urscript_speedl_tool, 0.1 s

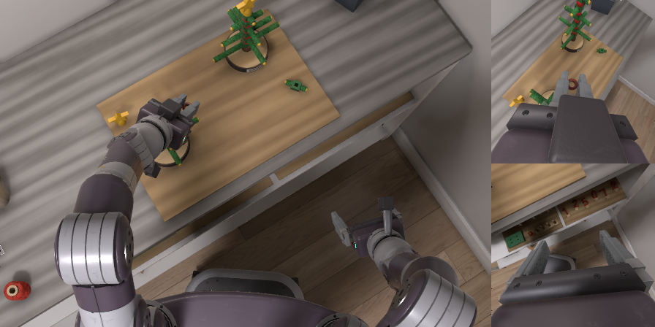R 247 1193 168, -17 80 57, 96 0 29, 94. L -112 1100 374, 37 68 63, 87 0 -50, 20. Base. Camera 2163, 1 97 22, 100 -1 0

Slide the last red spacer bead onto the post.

speedl(in_tool([0.000, 0.000, 0.000, 0.00, 0.00, 0.00]), a=5) # right
rq_move(0) # right
speedl(in_tool([-0.045, -0.120, -0.139, 0.00, 0.00, 0.00]), a=5) # left
rq_move(254) # left
set_base([0.000, 0.000, 0.00])
